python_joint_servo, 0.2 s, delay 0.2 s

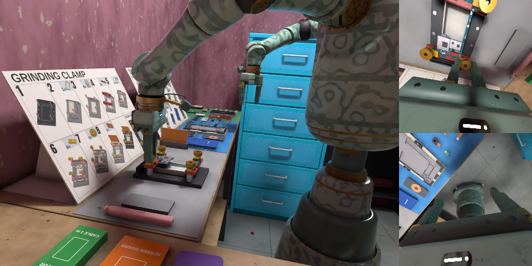R joints 99 14 -115 93 -109 77 -125, 446 -43 149, 0 0 -100, 0 -100 0, 110. L joints 19 88 -48 89 -110 65 -161, 317 578 67, 0 0 -100, -60 80 0, 24. Torso joints 389. Base. Camera -208 950 310, 67 -70 -27, -71 -70 7
right.servo_j([1.720, 0.250, -2.012, 1.621, -1.903, 1.351, -2.178])
right.gripper.move(0.110)
left.servo_j([0.331, 1.528, -0.844, 1.551, -1.913, 1.138, -2.801])
left.gripper.move(0.024)
torso.move(0.389)
base.move(0.000, 0.000, 0.000)

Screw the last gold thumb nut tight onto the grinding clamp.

left.servo_j([0.330, 1.530, -0.841, 1.552, -1.913, 1.141, -2.694])
left.gripper.move(0.035)
